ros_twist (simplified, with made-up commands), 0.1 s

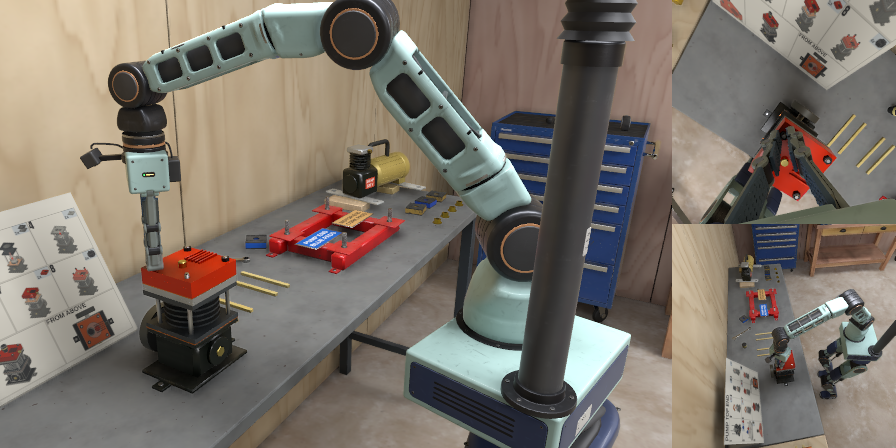R 525 291 220, 1 1 -100, 89 -45 0, 12. Base. Camera -294 757 605, 62 -70 -34, -74 -67 2

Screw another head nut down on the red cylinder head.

twist: {linear: {x: 0.000, y: 0.000, z: 0.000}, angular: {x: 0.00, y: -0.03, z: -0.09}}
gripper: {position: 0.000}
cmd_vel: {linear: {x: 0.000, y: 0.000}, angular: {z: 0.00}}
